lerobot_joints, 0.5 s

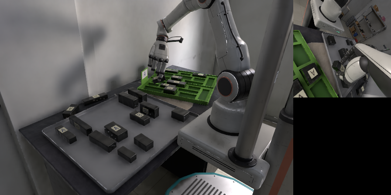R joints 21 27 92 -13 113 159, 524 -86 138, 13 15 -98, -68 73 2, 13, tips 21 42 175, 25 91 177, 9 63 89, -14 61 80, -31 59 72. Torso joints 427. Camera -193 732 573, 62 -63 -46, -71 -70 0
{"j1.pos": 21.1, "j2.pos": 27.3, "j3.pos": 92.2, "j4.pos": -12.8, "j5.pos": 113.0, "j6.pos": 159.2, "grip.pos": 10, "thumb_x.pos": 21.4, "thumb_y.pos": 42.3, "thumb_z.pos": 175.3, "index_x.pos": 24.6, "index_y.pos": 90.5, "index_z.pos": 176.8, "middle_x.pos": 9.4, "middle_y.pos": 63.2, "middle_z.pos": 88.8, "ring_x.pos": -14.1, "ring_y.pos": 60.6, "ring_z.pos": 79.9, "little_x.pos": -31.1, "little_y.pos": 59.4, "little_z.pos": 72.3, "t1.pos": 427.1}

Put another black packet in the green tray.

{"j1.pos": 31.3, "j2.pos": 41.2, "j3.pos": 79.9, "j4.pos": 8.7, "j5.pos": 100.1, "j6.pos": 162.1, "grip.pos": 0, "thumb_x.pos": 27.4, "thumb_y.pos": 75.3, "thumb_z.pos": 163.3, "index_x.pos": 27.7, "index_y.pos": 58.5, "index_z.pos": 164.3, "middle_x.pos": 9.4, "middle_y.pos": 64.2, "middle_z.pos": 88.8, "ring_x.pos": -14.3, "ring_y.pos": 60.9, "ring_z.pos": 79.7, "little_x.pos": -30.6, "little_y.pos": 59.4, "little_z.pos": 72.2, "t1.pos": 427.1}
